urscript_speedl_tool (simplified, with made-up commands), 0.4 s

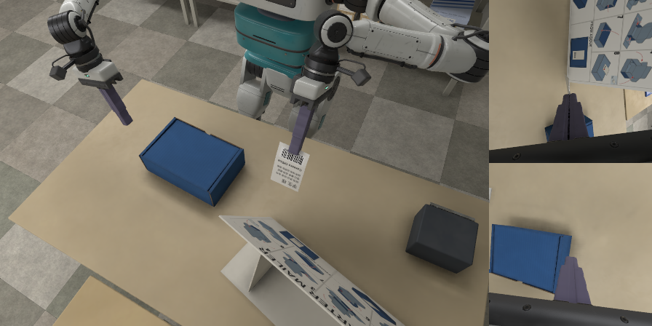R -367 663 597, 22 95 -23, -81 31 50, 0. L 79 608 440, -24 88 -41, -44 -48 -76, 0. Base. Camera 823, -5 83 55, 100 6 0

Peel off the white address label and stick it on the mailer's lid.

right: speedl(in_tool([0.000, 0.000, 0.000, 0.00, 0.00, 0.00]), a=5)
right: rq_move(254)
left: speedl(in_tool([-0.211, 0.028, 0.017, -0.21, -0.01, 0.02]), a=5)
left: rq_move(255)
set_base([0.000, 0.000, 0.000])
